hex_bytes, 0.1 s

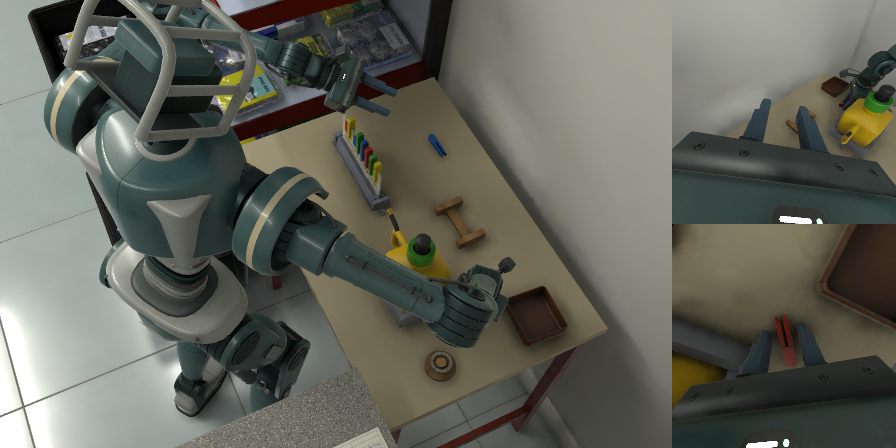R 328 1582 741, 10 98 18, 85 1 -53, 35. L 123 1271 1067, 91 35 -21, -32 29 -90, 36. Base. Camera 1596, 1 86 52, 100 -1 0

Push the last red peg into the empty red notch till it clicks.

800800800800800800FFF800800800800800800ACD800800800
